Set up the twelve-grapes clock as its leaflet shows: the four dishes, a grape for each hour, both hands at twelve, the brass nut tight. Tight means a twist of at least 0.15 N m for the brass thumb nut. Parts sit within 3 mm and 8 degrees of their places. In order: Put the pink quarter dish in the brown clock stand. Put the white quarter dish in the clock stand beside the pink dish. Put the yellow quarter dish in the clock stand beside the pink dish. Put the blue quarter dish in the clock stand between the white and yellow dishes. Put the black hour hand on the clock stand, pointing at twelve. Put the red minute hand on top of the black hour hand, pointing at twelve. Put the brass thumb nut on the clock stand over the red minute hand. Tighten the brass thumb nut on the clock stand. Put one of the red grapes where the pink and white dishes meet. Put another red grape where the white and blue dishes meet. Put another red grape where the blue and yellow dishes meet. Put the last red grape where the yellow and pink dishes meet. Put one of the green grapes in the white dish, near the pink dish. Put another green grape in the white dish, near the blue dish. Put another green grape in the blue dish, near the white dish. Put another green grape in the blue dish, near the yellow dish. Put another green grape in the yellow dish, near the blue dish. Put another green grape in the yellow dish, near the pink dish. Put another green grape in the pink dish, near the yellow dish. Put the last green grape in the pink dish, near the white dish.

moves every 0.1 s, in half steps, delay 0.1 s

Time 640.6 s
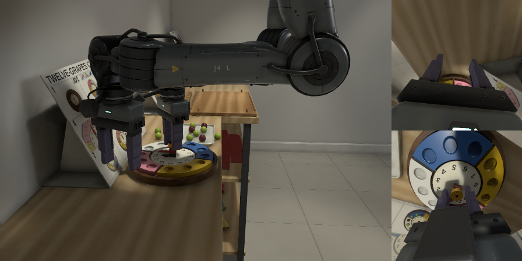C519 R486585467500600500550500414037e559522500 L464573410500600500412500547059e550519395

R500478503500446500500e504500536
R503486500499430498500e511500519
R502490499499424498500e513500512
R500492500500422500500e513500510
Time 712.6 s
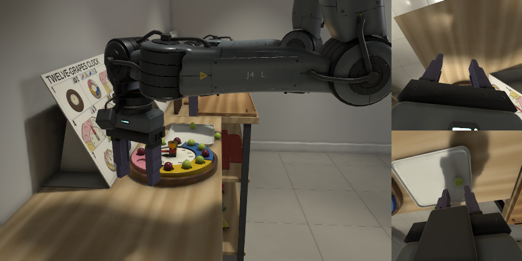C519 R499586543500600500506500600035e575522492 L476572394500600500412500547059e561519379

R498512501
R497502500500502500500
hold
R499500498500500500500
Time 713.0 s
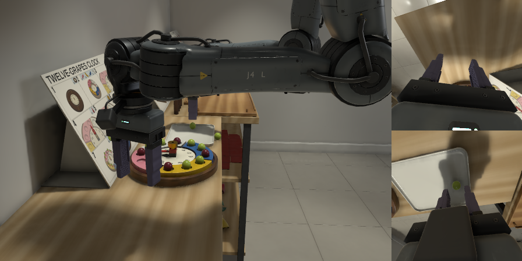C519 R499588544500600500507500600035e574522494 L476572394500600500412500547059e561519379

R500512500
R500534500
R497542500
R499534498
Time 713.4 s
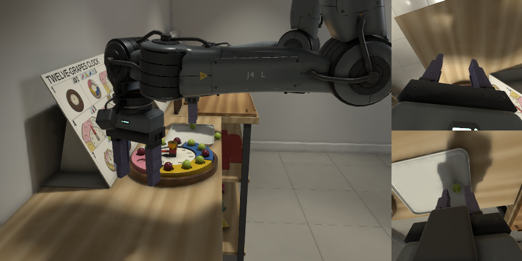C519 R499593543500600500507500600035e573522495 L476572394500600500412500547059e561519379

R500522500
hold
hold
hold
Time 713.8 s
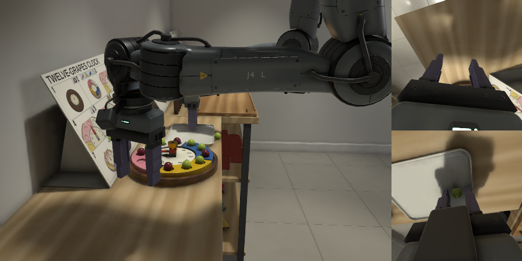C519 R499597543500600500507500600035e573522496 L476572394500600500412500547059e561519379

hold
R500500500500500500485
hold
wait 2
R500500500500500500497
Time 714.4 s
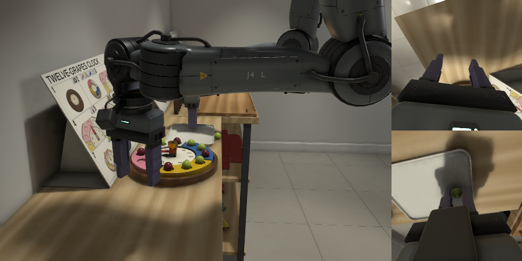C519 R499597543500600500507500600022e573522496 L476572394500600500412500547059e561519379

hold
R500488500
R500466500
R499440496
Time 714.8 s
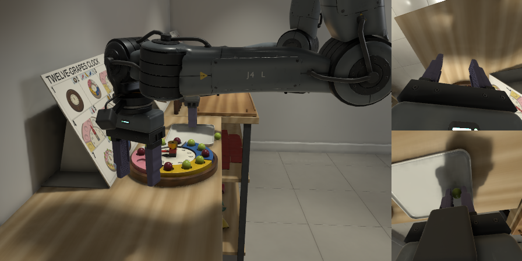C519 R499595543500600500507500600021e573522496 L476572394500600500412500547059e561519379

R498414489
R490414464
R480436430
R473466402
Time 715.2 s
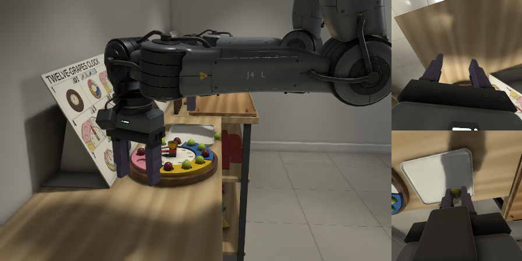C519 R497578538500600500507500600021e574522491 L476572394500600500412500547059e561519379

R473488389
R472498387
R470500386
R469500387
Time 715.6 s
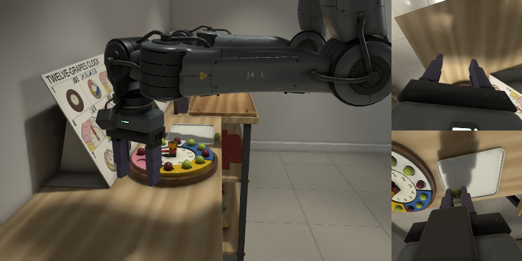C519 R491575514500600501507499600021e578522489 L476572394500600500412500547059e561519379

R469500387
R472500387
R472500387
R469500387
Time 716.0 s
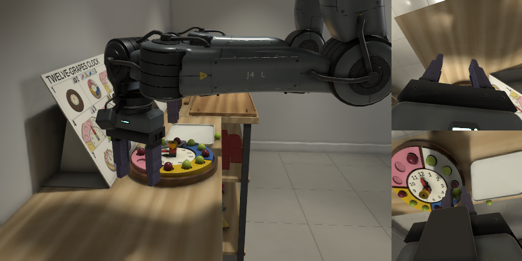C519 R484575489500600501507499600021e576522490 L476572394500600500412500547059e561519379

R469500387
R472502387
R472504387
R474518399
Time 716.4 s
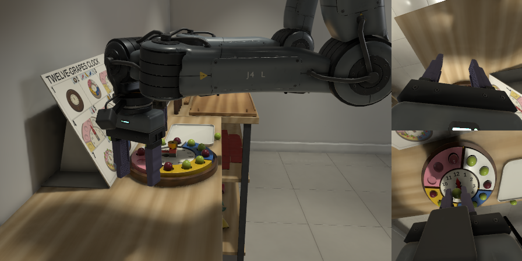C519 R478575464500600501507499600021e566522488 L476572394500600500412500547059e561519379

R479540420
R488550452
R496544480
R497528497
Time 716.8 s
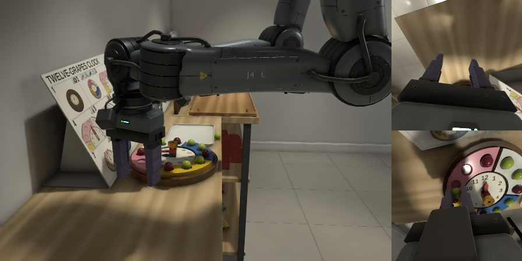C519 R474584449500600500507499600021e558520483 L476572394500600500412500547059e561519379

hold
R501502502
hold
hold
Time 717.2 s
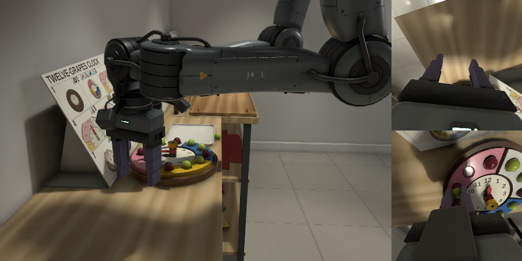C519 R474586449500600500507500600021e557519482 L476572394500600500412500547059e561519379

hold
R500510500
R500522500
R500524500
R500520500
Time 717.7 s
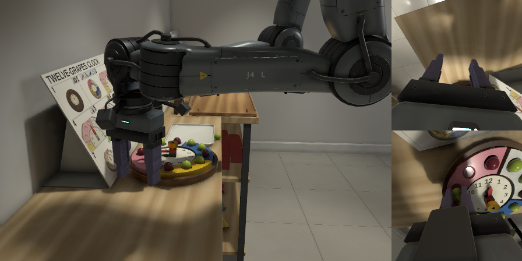C519 R474589449500600500507500600021e557519482 L476572394500600500412500547059e561519379

R500510500
hold
hold
R500500500500500500514
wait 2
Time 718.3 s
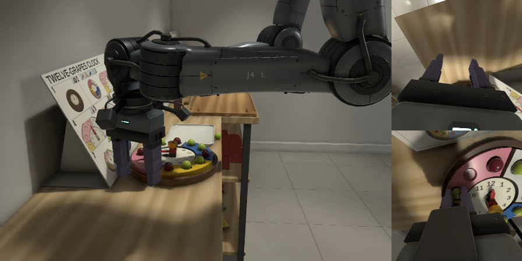C519 R474591449500600500507500600021e557519482 L476572394500600500412500547059e561519379

hold
hold
hold
R501496502
R503472503
